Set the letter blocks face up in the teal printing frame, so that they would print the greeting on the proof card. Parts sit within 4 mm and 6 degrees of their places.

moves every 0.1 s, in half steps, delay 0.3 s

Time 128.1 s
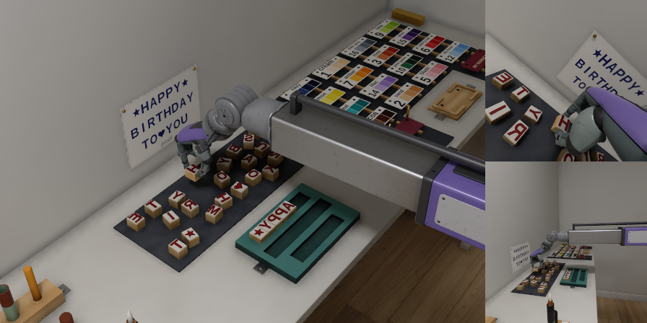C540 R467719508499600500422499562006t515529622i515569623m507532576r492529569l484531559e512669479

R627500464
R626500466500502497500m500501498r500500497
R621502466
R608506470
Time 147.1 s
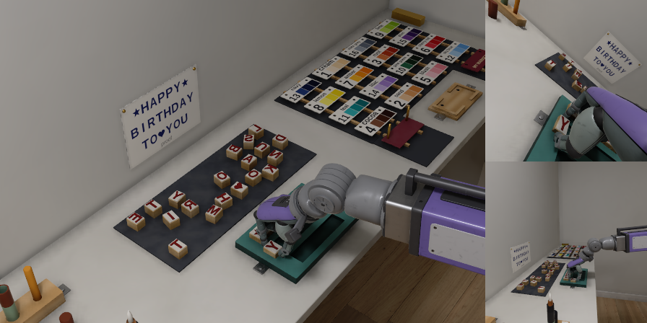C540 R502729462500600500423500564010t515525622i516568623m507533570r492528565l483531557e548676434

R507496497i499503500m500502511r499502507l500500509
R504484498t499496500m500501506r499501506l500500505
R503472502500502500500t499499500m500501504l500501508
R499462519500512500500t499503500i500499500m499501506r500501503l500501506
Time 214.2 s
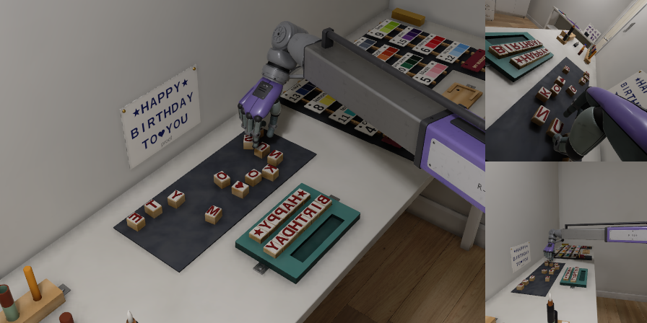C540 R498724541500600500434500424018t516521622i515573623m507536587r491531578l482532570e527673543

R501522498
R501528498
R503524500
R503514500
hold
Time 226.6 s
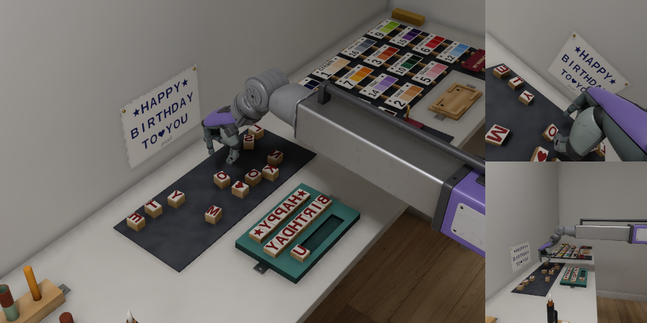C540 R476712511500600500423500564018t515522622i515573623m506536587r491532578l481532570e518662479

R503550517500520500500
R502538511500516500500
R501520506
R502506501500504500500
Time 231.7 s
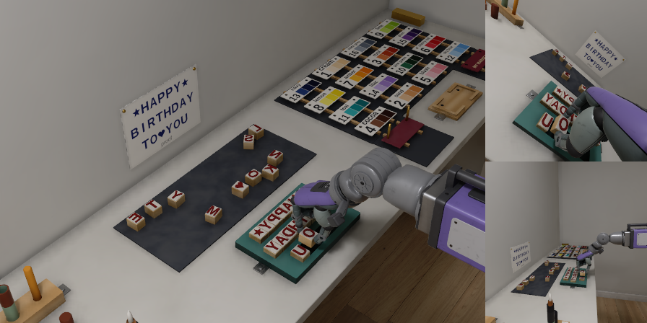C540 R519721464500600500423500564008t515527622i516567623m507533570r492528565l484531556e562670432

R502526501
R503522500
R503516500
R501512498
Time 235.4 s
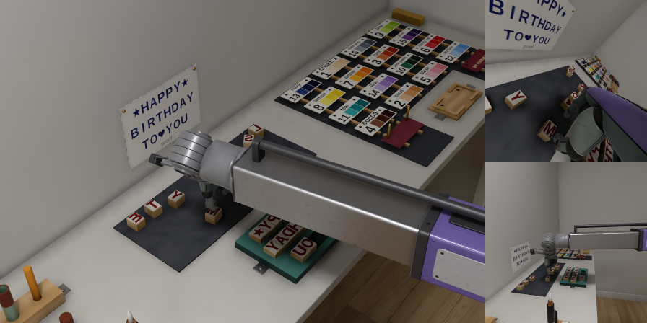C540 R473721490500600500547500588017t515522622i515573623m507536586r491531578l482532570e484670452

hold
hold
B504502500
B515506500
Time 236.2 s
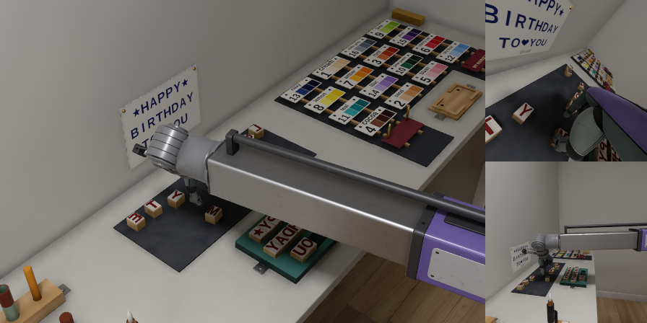C540 R465722493500600500553500585017t515522622i515573623m507536586r491531578l482532570e476671455

B517507500
hold
hold
hold
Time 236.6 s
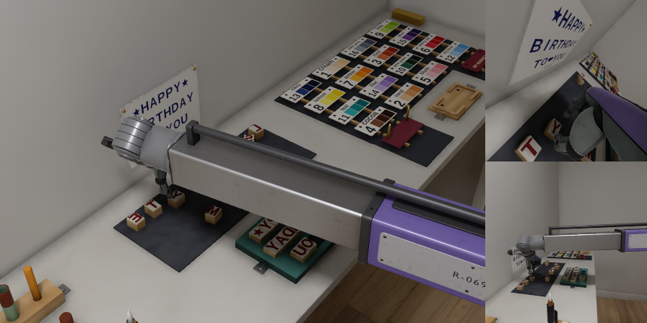C540 R451723500500600500553500585017t515522622i515573623m507536586r491531578l482532570e463671461

hold
hold
hold
hold
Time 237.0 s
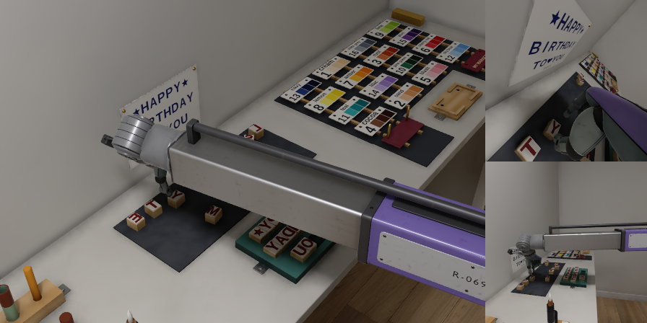C540 R452722499500600500553500585017t515522622i515573623m507536586r491531578l482532570e463671461

R503502500
R503506500
R503506500
R503504500
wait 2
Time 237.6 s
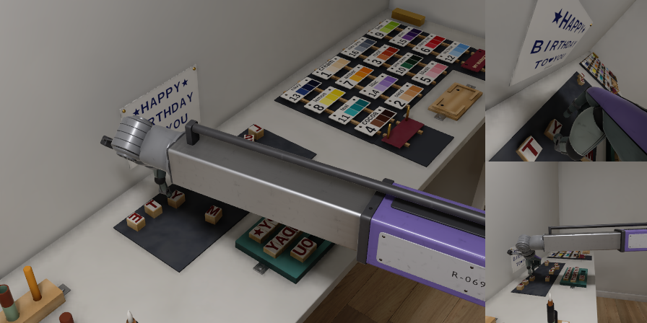C540 R452723499500600500553500585017t515522622i515573623m507536586r491531578l482532570e463672461

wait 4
R503496500
hold
hold
hold
R502512501500504500500
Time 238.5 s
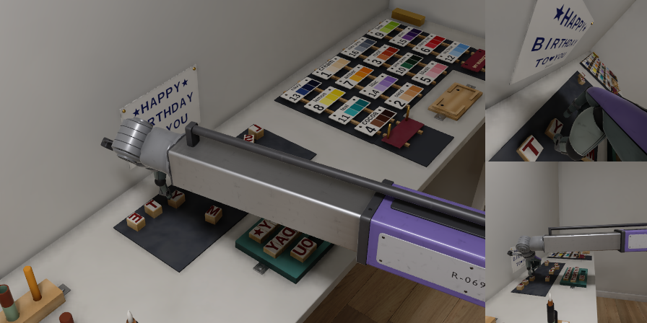C540 R452724499500600500553500585017t515522622i515573623m507536586r491531578l482532570e463672461

R500524503500510500500
R499532502
R500524500
R503514500
hold
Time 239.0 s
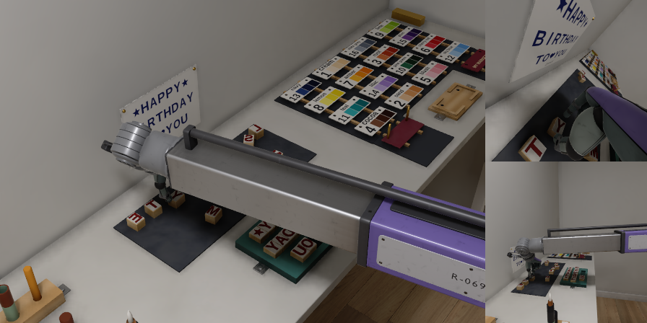C540 R452728500500600500557500582017t515522622i515573623m507536586r491531578l482532570e461676462

hold
hold
Rt500501500
Rt500505500i500497500
hold
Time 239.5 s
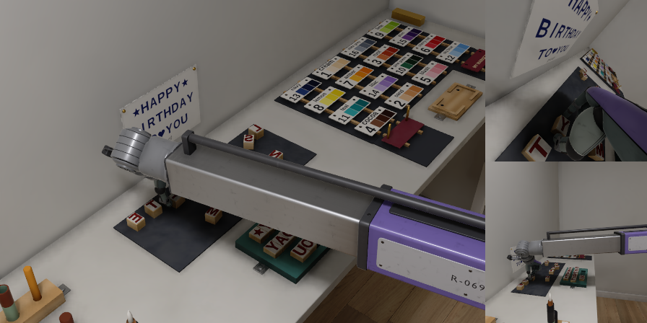C540 R452730500500600500557500582017t515522622i515573623m507536586r491531578l482532570e462677462

Ri500497500
Rt500504500i500497500
Ri500496500
Rt500501500i500498500
Rt501506498i501494499m500500498r500500497l501500499
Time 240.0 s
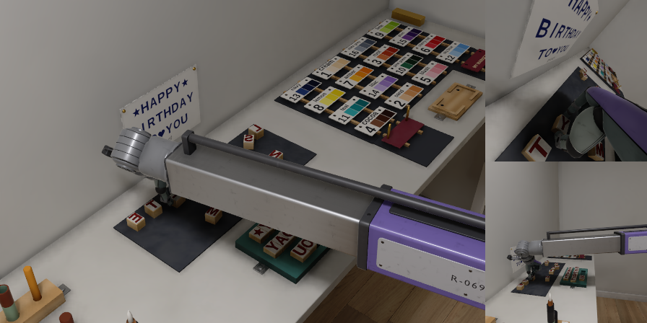C540 R452730500500600500557500582011t515527622i515570623m507536586r491531578l482532570e462677462

Rt501510497i502489498m500498496r500499496l501499496
Rt501511497i502489498m500498496r500499496l502499496
R503496500t501512497i501488498m500498496r500499496l502499496
R503490500m500498496r500499496l502500496
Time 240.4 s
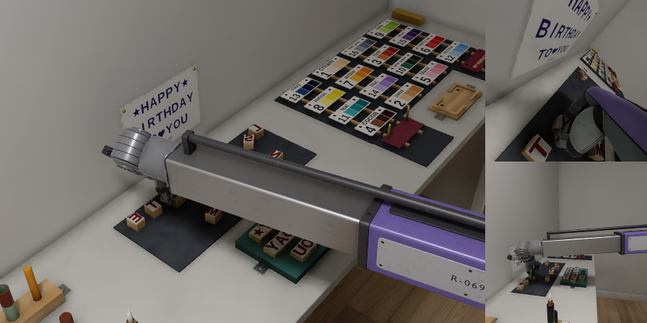C540 R452730500500600500557500582009t515528622i515569623m507536585r491531577l482532568e461677462

R503480500m500498496r500499496l501499496
R504464498i502488498m500499496r500499496l501499496
R511450498500494500500m500499496r500499496l500499496
R534450490500476500500m500499496r500499496
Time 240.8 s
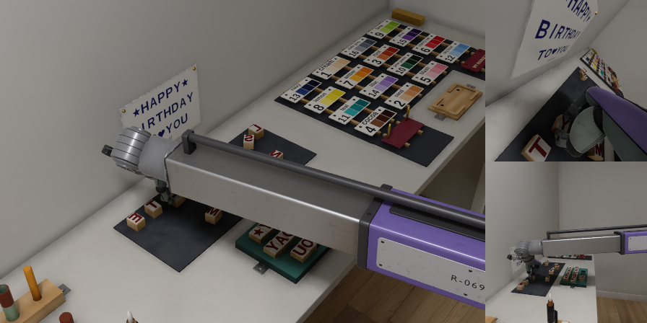C540 R452728499500600500557500582007t515528622i515568623m507533580r492530572l484531563e462676462

R563460484502458501500m500499496r500499496l500500498
R585476478502444501500m500499496r500500496l500501498
R594486476500438500500
R594494476500436500500m500500497r500500496
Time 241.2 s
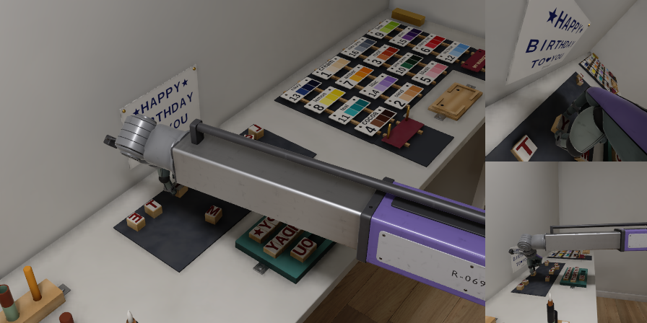C540 R458720498500600500545500590007t515528622i515568623m507532575r492528568l483530559e471669459

R593498474500436500500
R596498476500436500500
R595498475500436500500m500501498r500501497
R596498476500434500500
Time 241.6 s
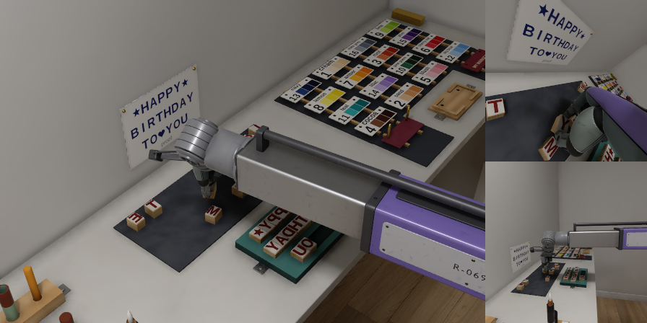C540 R475719493500600500504500600007t515528622i515568623m507532572r492528565l483531557e499668452

R595498475500434500500
R595498475500436500500
R594498476500436500500
R584500479500442500500
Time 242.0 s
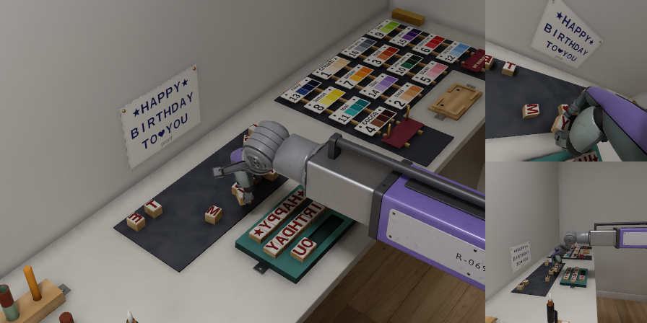C540 R493719488500600500462500592007t515528622i515568623m507533570r492529564l483531556e526668448

R572502483500450500500
R549504486500466500500
R533506492498478499500
R515504496498490499500
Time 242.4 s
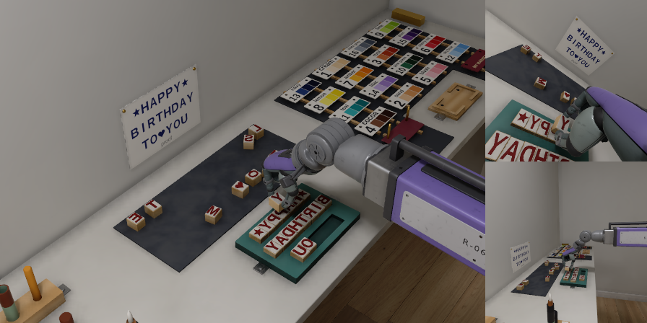C540 R509719484500600501430499571007t515528622i515568623m507533570r492529564l483531556e548668448

hold
hold
R503498500
hold
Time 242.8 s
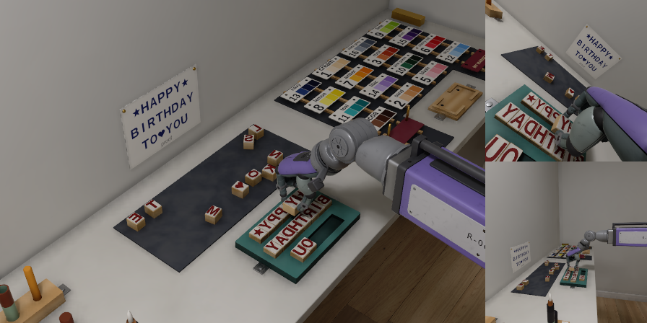C540 R513720483500600500423500564007t515528622i515568623m507533570r492529564l483531556e553669449

hold
R502500501
hold
hold
R501500498
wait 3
B495501500
B483502500
B468504500
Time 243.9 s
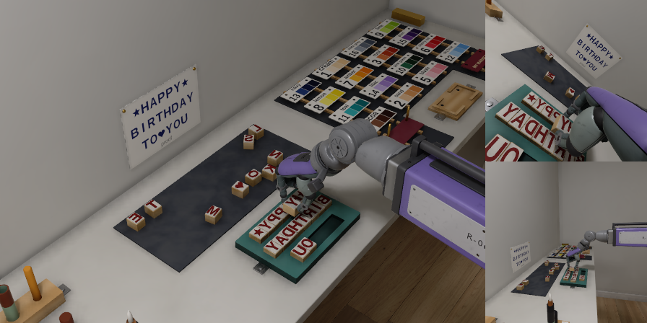C540 R513720483500600500423500564007t515528622i515568623m507533570r492529564l483531556e553669449

B459506500
B460506501
B473504501
hold
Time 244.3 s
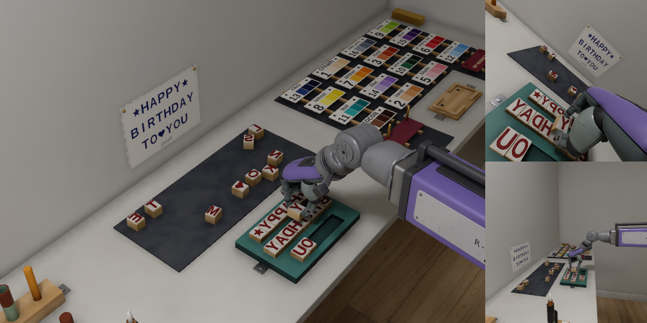C540 R518720476500600500423500564007t515528622i515568623m507533570r492529564l483531556e559669439

hold
hold
hold
hold
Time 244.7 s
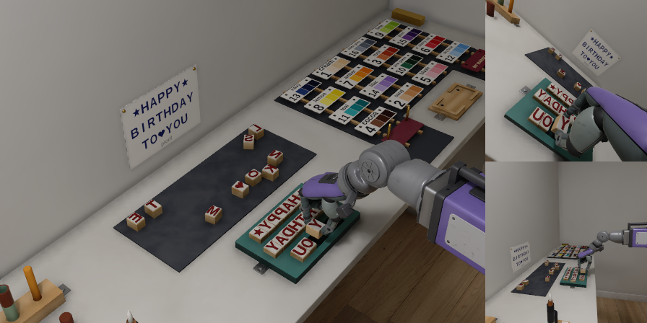C540 R523720467500600500423500564007t515528622i515568623m507533570r492529564l483531556e563669434

R503502500t502511497
R502508501
R502508501
R500504500
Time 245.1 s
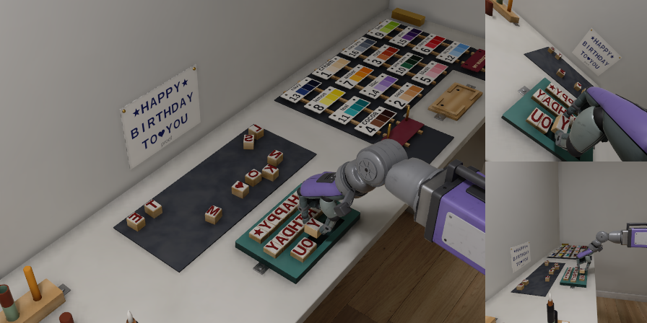C540 R523720468500600500423500564007t515528622i515568623m507533570r492529564l483531556e563669434

hold
hold
hold
hold
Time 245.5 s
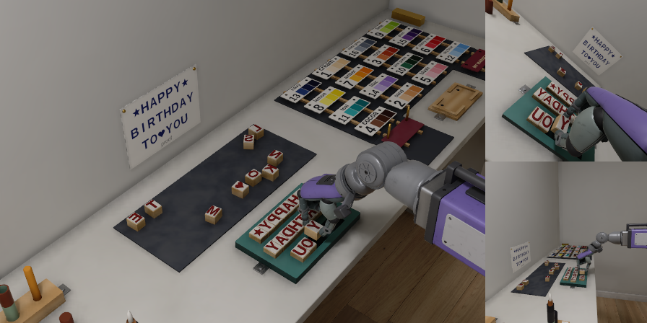C540 R523722468500600500423500564007t516528622i515568623m507533570r492529564l483531556e563670434

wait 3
R504508501
R507518500
R507524500
R504522501
R502518501
R500512500
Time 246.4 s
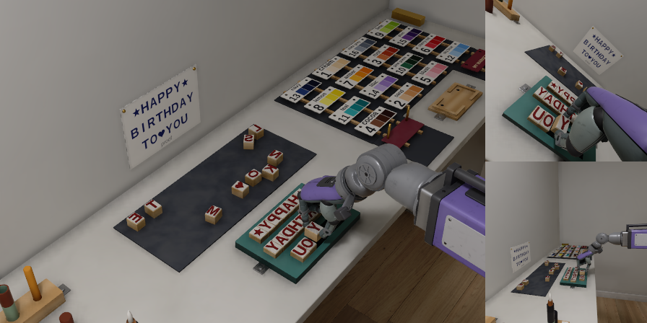C540 R523724468500600500423500564007t516528622i515568623m507533570r492529564l483531556e563672434

R501506498
R501502498
hold
hold
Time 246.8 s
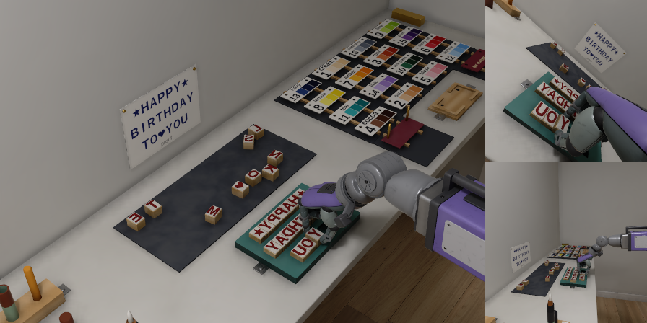C540 R523727468500600500423500564007t516528622i515568623m507533570r492529564l483531556e563675434

R501504498t501509498i501491499r500500499
R500506497t500503499i500497499
Rt500499500i500501500r499500500l499500500
Rr499500500l500500499
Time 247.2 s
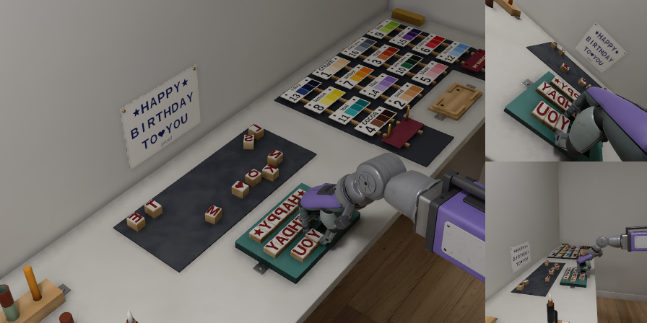C540 R523728468500600500423500564007t516528622i515568623m507533570r492529564l483531556e563675434

R502500501t500499500i500501500r500500499l501500500
Ri500501500r501500500l501500500
R503500500t501497500i500503500
Rt500496500i500503500
R504498498t501496500
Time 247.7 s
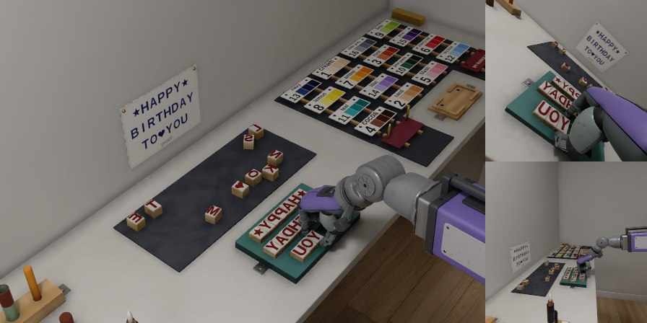C540 R523729468500600500423500564010t515526622i515570623m507533570r492529564l483531556e563676434

R503494500i500501500
R503486500
R500476500t500499500m500500506r499500503l500500502
R494466508t499500500m500501505r499501510l500500507
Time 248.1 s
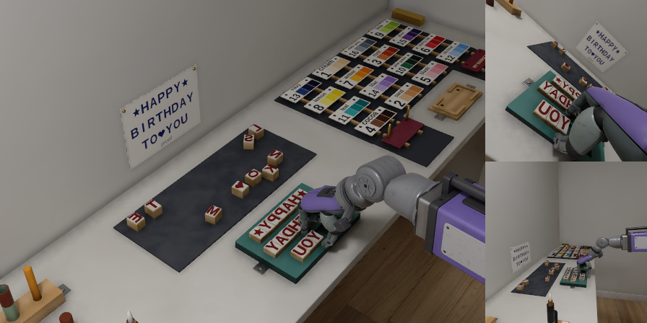C540 R523728468500600500423500564015t516523622i515573623m507533570r493529564l483531556e563676434

R482460521500498500500m500502511l500501511
R462470542500496500500m500501506r499502509l500501507
R444482560m499500507r500502505l499501507
R429492574500496500500m499501505r500501503l499500502
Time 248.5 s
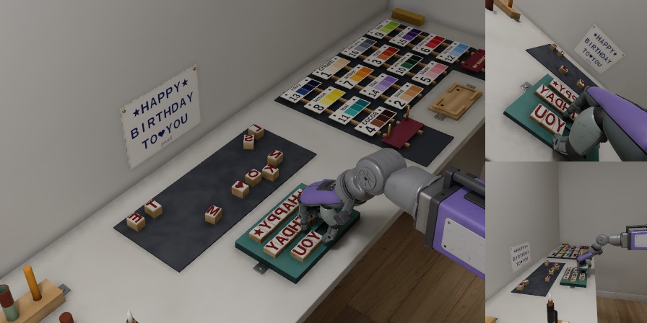C540 R522723469500600500423500564016t515522622i515573623m507533576r492529572l483531562e562671435

R424496581499496502500m500501505l500501505
R423500582500494503500m500501503r500500501
R424500584m500501502
R426500582502496501500m500501502
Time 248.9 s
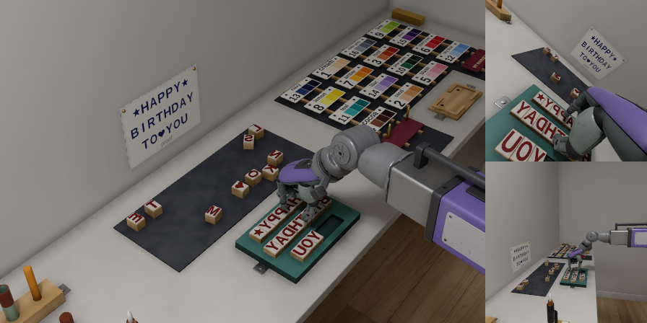C540 R509721482501600500421501561016t515522622i515573623m506534584r492531577l482532568e550669449

R425500579502496501500m500502502l500500501
R435504569502496501500
R447508556502496501500
R465510539
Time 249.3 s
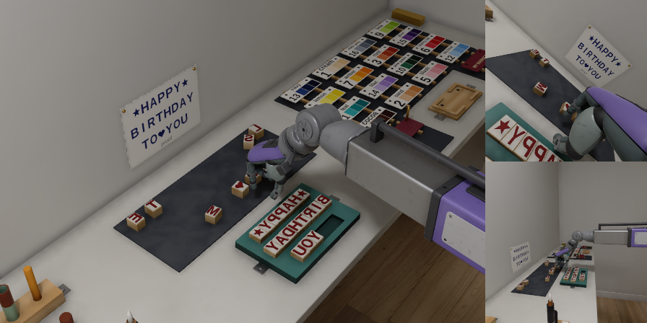C540 R495721498500600500419501559017t515522622i515573623m506536586r492531578l482532570e535670466

R478510524
R493506510
hold
hold
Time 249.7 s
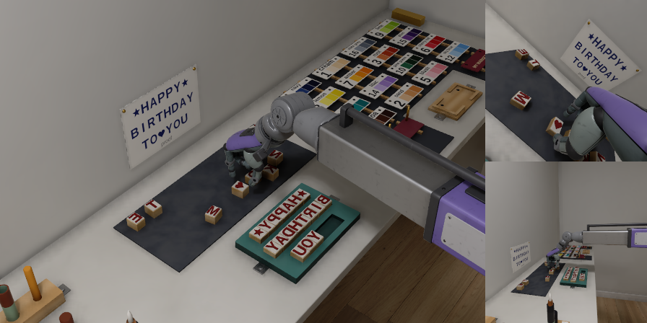C540 R486723507500600500418500557018t515522622i515573623m506537587r492531578l482532570e527672475

hold
hold
hold
R501512498
R502524497
